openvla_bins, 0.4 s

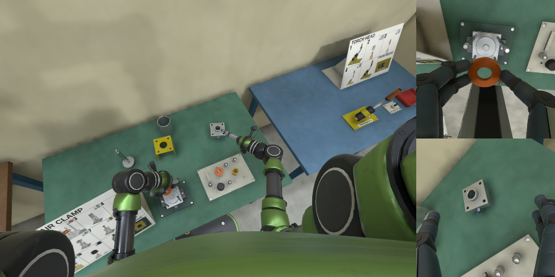R 143 -16 964, -24 -32 92, 91 26 33, 126, tips 0 -75 146, 12 74 147, -12 74 147. L -171 206 783, -2 46 89, 92 -35 19, 38, tips 0 28 145, 12 -28 146, -12 -27 147. Base. Camera 1001, 0 -45 -89

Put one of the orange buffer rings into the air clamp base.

128 128 128 128 128 128 255 128 128 128 128 128 128 128 128 128 128 135 140 128 130 127 48 128 128 128 128 128 128 128 128 128 128 128 128
